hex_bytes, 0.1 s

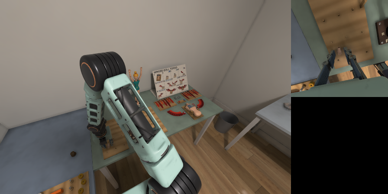R -260 730 358, -4 99 10, 93 0 37, 36. Base. Camera 765, 0 64 77, 100 0 0

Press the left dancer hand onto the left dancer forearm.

800800800800800800BD3800800800
